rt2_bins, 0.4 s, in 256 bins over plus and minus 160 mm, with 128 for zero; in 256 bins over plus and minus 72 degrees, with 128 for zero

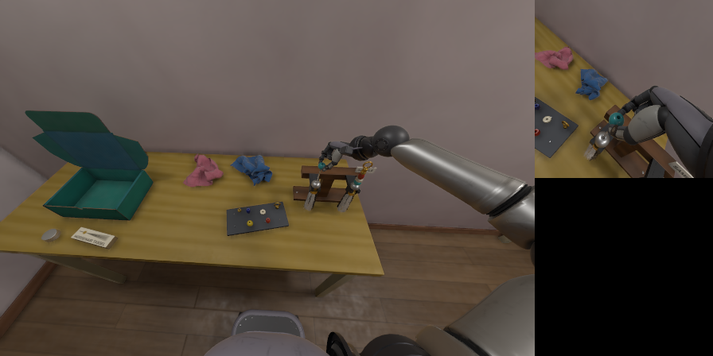R 542 -158 286, -9 39 -92, 98 21 0, 10, tips 13 24 104, 13 54 105, 6 37 52, -9 36 47. Base. Camera 128 1 693, 65 3 -76, 5 -100 0

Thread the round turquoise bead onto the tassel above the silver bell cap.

0 128 127 102 128 128 128 255 128 128 128 128 128 128 128 128 128 128 128 128 128 128 128
